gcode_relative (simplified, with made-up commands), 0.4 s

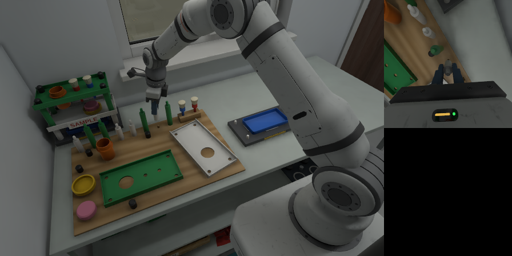R 653 264 106, 7 15 -99, 89 -45 0, 21. Base. Camera -70 375 674, 68 -25 -69, -38 -92 -5

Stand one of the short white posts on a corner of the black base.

G91 G1 X-7.0 Y-25.1 Z87.8 A0.0 B-0.2 C-3.3 S10.8
